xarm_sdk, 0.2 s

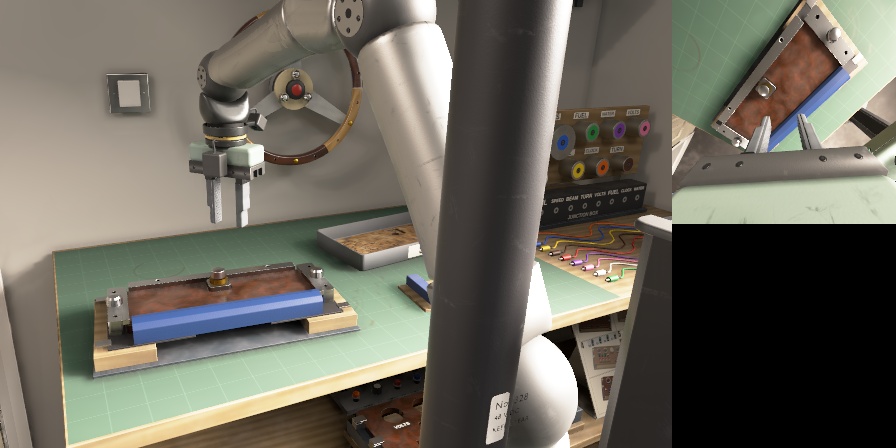R 570 116 1042, 0 0 -100, -74 -67 0, 38. Base. Camera -287 352 1333, 84 -43 -32, -44 -90 2
arm.set_servo_cartesian([570.2, 116.2, 1041.7, -179.8, 0.0, -47.6])
arm.set_gripper_position(292)
base.move(0.0, 0.0, 0.0)

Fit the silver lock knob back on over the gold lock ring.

finish()
